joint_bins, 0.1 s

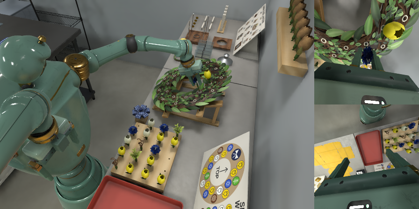R joints 133 42 -79 116 -100 137 -148, 307 -165 432, 0 0 -100, 0 100 0, 110. L joints 84 69 -67 84 106 -91 -49, 565 491 229, 43 0 -90, 90 1 43, 26. Torso joints 357. Base. Camera 662 -338 971, -24 62 -75, 94 35 -1

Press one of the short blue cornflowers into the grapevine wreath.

128 128 128 128 128 128 128 255 127 128 128 127 127 129 127 48 128 128 128 128
